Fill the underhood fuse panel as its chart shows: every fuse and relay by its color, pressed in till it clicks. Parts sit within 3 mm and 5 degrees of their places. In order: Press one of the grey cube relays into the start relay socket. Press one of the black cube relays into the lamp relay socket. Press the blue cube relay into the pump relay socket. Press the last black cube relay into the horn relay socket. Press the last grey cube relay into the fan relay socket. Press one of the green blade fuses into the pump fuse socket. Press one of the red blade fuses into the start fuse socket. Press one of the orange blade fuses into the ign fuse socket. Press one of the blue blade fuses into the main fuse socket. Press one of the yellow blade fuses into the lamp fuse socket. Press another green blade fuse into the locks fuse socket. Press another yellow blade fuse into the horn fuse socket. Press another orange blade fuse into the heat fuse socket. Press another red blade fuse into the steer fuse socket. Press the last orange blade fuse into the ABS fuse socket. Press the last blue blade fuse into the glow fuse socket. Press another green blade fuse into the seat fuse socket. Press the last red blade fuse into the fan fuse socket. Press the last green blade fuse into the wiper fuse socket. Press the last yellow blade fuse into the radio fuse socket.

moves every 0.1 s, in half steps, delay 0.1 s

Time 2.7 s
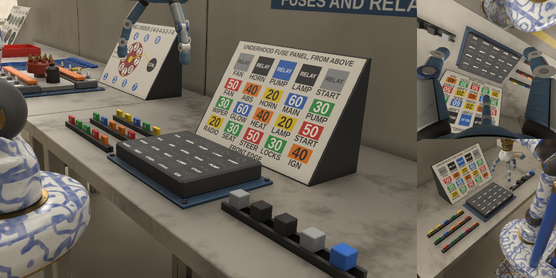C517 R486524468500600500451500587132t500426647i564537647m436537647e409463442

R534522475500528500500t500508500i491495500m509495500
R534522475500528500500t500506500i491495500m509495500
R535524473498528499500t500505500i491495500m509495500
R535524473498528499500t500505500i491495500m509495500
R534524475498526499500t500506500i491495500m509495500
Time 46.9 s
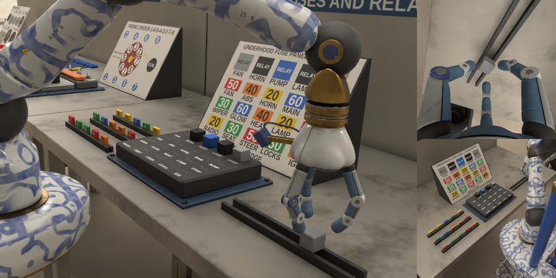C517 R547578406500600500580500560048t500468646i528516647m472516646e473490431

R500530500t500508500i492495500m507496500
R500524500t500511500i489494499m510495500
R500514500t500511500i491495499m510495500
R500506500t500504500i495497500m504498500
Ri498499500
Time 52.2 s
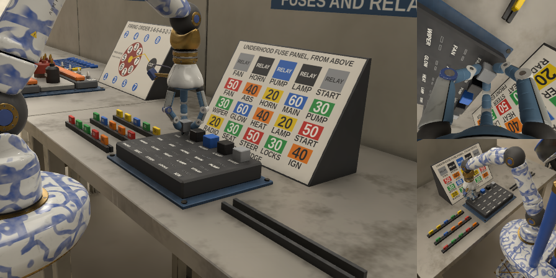C517 R491573525501600500580499560026t500481645i518511646m480512646e442473471

Rt500509496i482493491m518494492
hold
hold
R500510500t500515493i475489485m526489486
R500518500t500519490i470486481m530486482
R500526500i470486480m531486481
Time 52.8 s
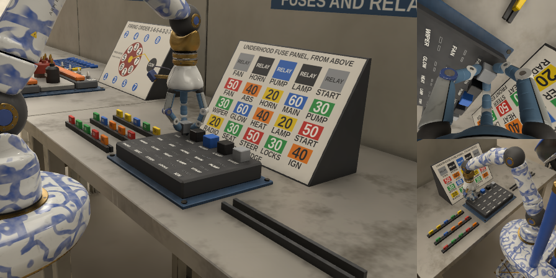C517 R491574525501600500580499560025t500482645i518511646m480512646e442473471

R500528500
R502524501i469485479m532485480
R502514501t500520489i471483481m529483481
R502506501
R502498501
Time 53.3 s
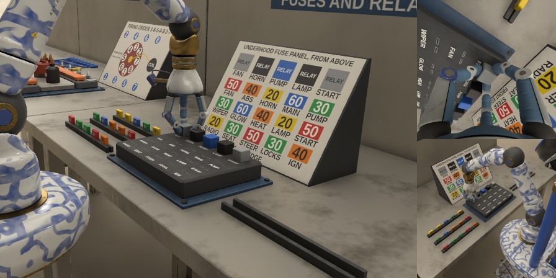C517 R491576525501600500580499561025t500482645i518510645m480511645e442474472

R502496501
hold
R500498500
hold
Rt500516492i477487487m523487487
Rt500506498i492495497m508495497
R500500500t500499500i501500500m499500500
Rt500499500
Rt500499499i501501499m499501499
Rt500498499i501501499m499501499
Rt500494500i505503500m496503500
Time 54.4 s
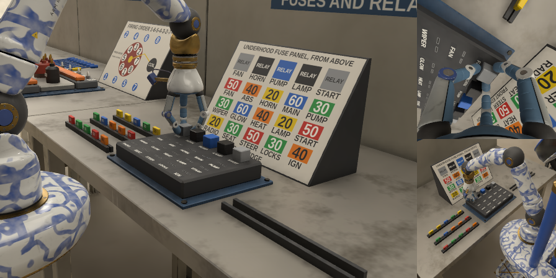C517 R491575525501600500580499560030t500479645i520511646m478512646e442474472

R500496500t500492501i506504501m494504501
R500490500i504503501m494504501
R500476500t500496501i502502501m497502501
R497462505t500501501i498500501m502499501
R478460529t500503500i496498500m504498500
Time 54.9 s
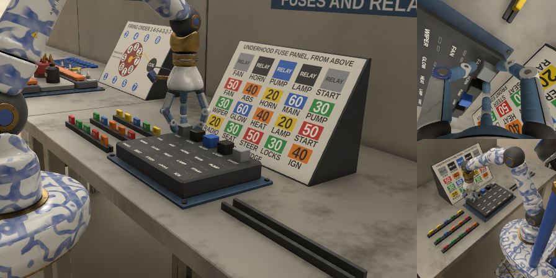C517 R491572525501600500580499560044t500471646i526514646m472516646e441473470

R457468553499500502500t500504500m505498500
R444482569t500504500i496498500m505497500
R440494575t500501500i497498499m503498499
R440500578t500508497i489494495m511494495
R440502578t500501500i498499499m502499499
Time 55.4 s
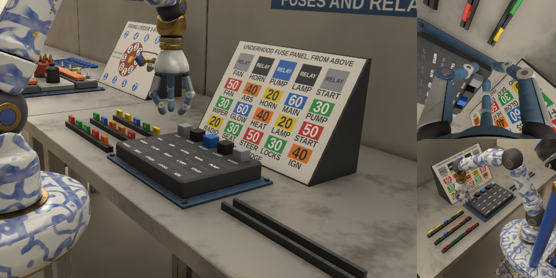C517 R479566541501600499580500560032t500476646i520512646m479512646e438475478

R439508577t500506498i493496497m507496497
R442516572t500497502i505503503m496502503
R456524555
R471530536
R486528517
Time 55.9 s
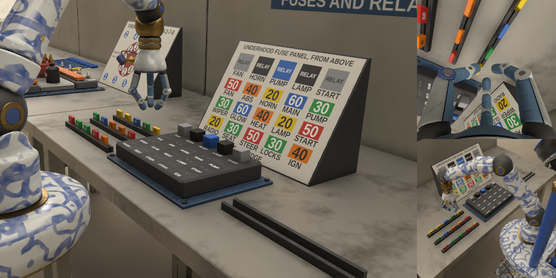C517 R465570558500600499580500560029t500477646i519511646m481511646e436480488

R496522507
R500512500
R500504500
hold
hold
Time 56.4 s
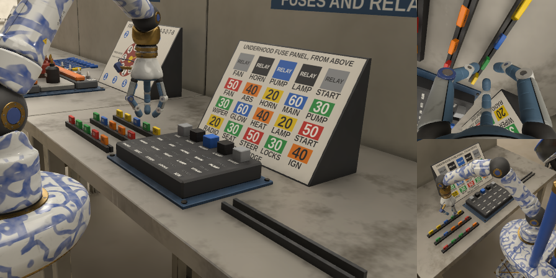C517 R463575560500600499580500560031t500477647i520512647m480512647e437481489

hold
R501510498
R500522500500502500500
R500532500
R500536500t500503500i497498500m503498500
R500530500t500509500i493496500m508496500
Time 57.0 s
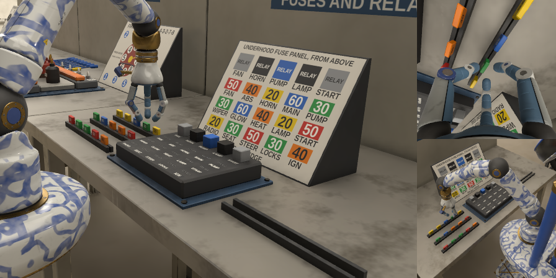C517 R463580560500600499580500560031t500477647i520512647m480512647e438483491

R500522500t500512500i489494500m511494500
R500514500t500503499i496498498m504498498
Rt500508496i489493494m511493494
R501502498t500514492i484490489m516490489
Rt500518491i482488488m519488488
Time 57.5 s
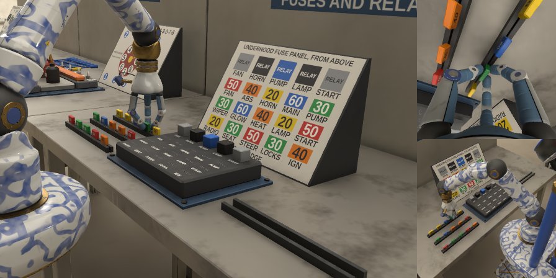C517 R463584560500600499580500560009t500486646i510507644m490507645e438484492

Ri487490491m513490491
R500500500t500517491i489490493m511490493
Ri490489493m510489493
hold
R500498500
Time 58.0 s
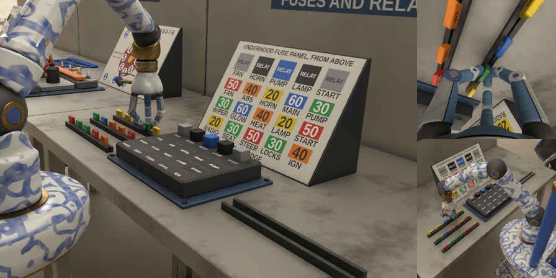C517 R463584560500600500580500560004t500487646i506506644m494506644e438484492

R500488500i490488492m509488492
R501474498
R502454494i491487492m509487492
R506436487
R519430467
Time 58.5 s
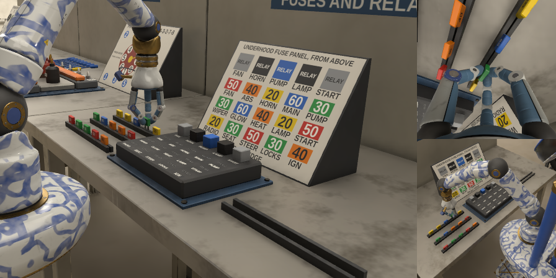C517 R464577559500600500580500560004t500486646i506505644m494505644e437481488

R534434446501500503500
R542450427i492487492m508487492
R547470419
R550486415496500502500
R552496412t500518490i493487493m507487493
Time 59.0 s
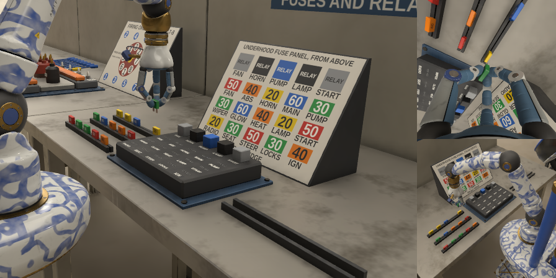C517 R475564540499600500580501560004t500486646i506505644m494505644e436473474

R552500412
R552498412499500502500
R552498412i494486493m506486493
R552500412
R551500414497500501500
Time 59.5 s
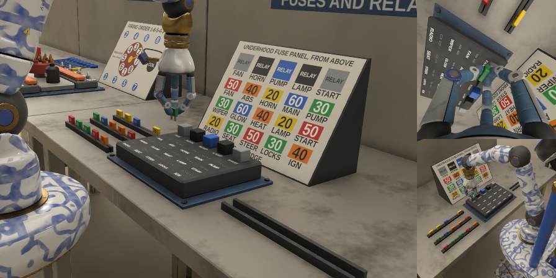C517 R488564519498600500580502560004t500486646i507505644m494505644e437469464

R552500412t500518489i495486493m505486493
R552500412499500502500t500516491i486491489m514491489
R551500414499500502500
R551500414
R551500414497500501500
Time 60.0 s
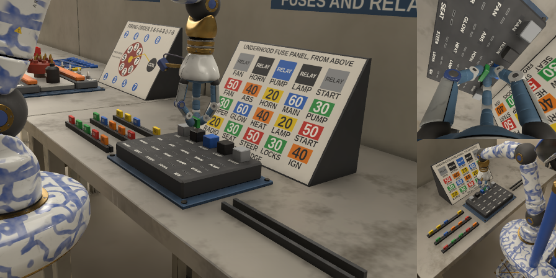C517 R503564493497600499580503560004t500486646i506505643m494505643e439469458

R551504414
R547510419497500501500
R536520440
R520528463499500502500
R509524482
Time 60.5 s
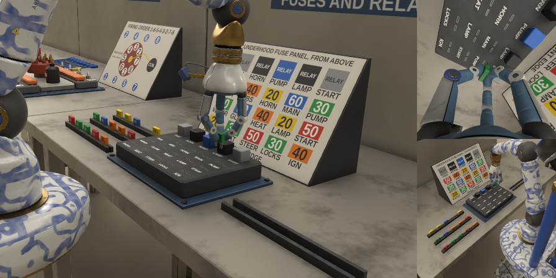C517 R513567476496600498580504560004t500486646i506505643m494505643e446471455

R503516495
R500508500
hold
R500500500
R500500500
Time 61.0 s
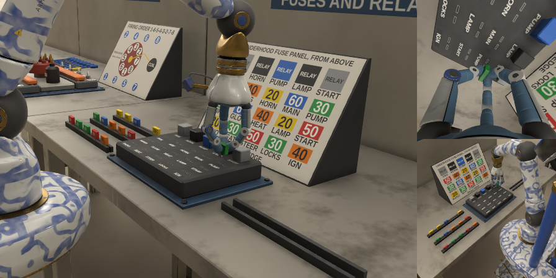C517 R514570474495600498580505560004t500486646i506505643m494505643e447471455

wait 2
R499506502495502497500
R499514502493502496500
R501516503495502497500
R500514500
R500512500
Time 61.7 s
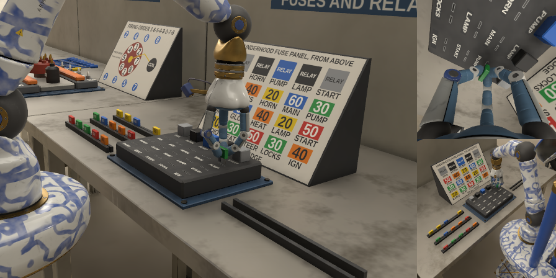C517 R514573474498600495581505559004t500486646i506505643m494505643e447471457

R500512500
R500508500
hold
hold
R500510500t500522488i480486484m520486484
R500518500t500523486i479485482m521485482
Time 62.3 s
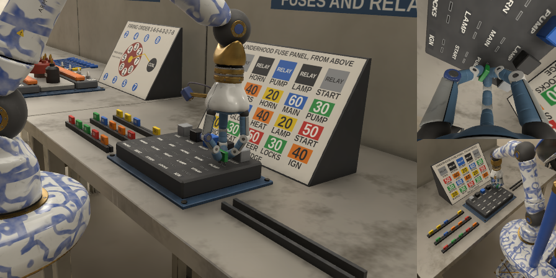C517 R514575475498600495581505559004t500486645i506505643m494506643e448472457

R500524500i478485481m522485481
R500524500
hold
Ri479485482
R502504501
